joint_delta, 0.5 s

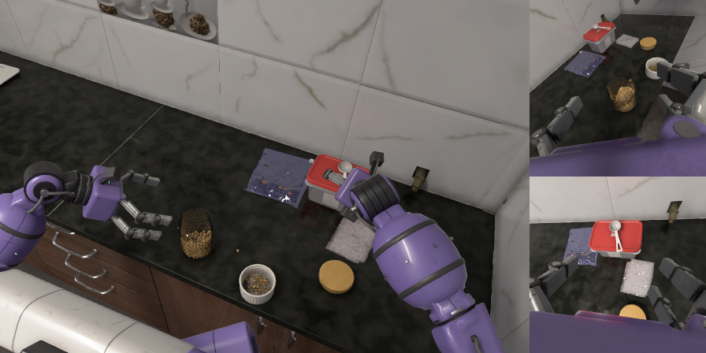R joints -42 71 87 120 -105 66 64, 425 -611 219, 61 -34 -72, -70 -64 -30, 128. L joints 91 37 -30 105 -87 72 -21, 543 -172 205, -7 -85 -53, -100 9 0, 128. Torso joints 344. Camera -83 -146 942, 62 -28 -73, -36 -93 5

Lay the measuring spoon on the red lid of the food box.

R506477514524500504503500 L500500500501499500501500
